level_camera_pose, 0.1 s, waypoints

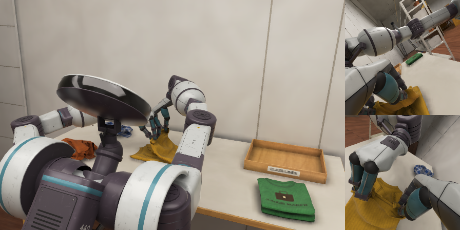R -38 557 1553, 16 98 -8, -88 18 44, 0, tips 20 43 154, 29 63 155, 6 64 154. L -79 557 1431, 40 91 -14, -85 42 32, 0, tips 21 -45 154, 29 -65 155, 5 -64 155. Base. Camera 1487, 1 30 96, 100 -3 0
R490639638516598492412518544000t500500500i500500500m500500500 L480639608540591486415542532000t500500500i500500500m500500500 B500500500

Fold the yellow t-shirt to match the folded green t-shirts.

R487643640516598492411518541000t503522493i500486494m500494497 L477643609536592487413538532000t502479493i500513495m501507497
